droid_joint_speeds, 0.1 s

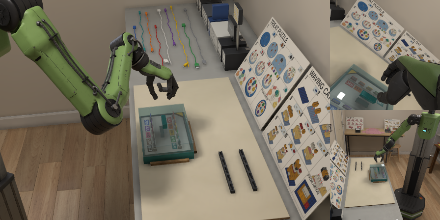R joints -6 37 121 -101 68, 397 -396 1017, -4 -5 -100, 49 -87 2, 30, tips 15 25 125, 23 69 125, 6 69 125, -10 40 66. Torso joints 872. Base. Camera -725 -952 1789, 75 37 -55, 41 -91 -5

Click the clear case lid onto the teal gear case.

done
